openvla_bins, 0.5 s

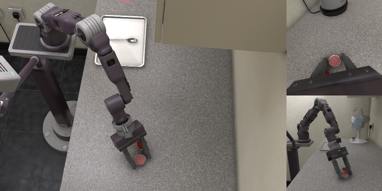R -10 233 1235, 33 80 50, -82 51 -27, 55. Camera 1223, 1 -46 -89

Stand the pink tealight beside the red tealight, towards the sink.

127 121 118 128 128 128 162
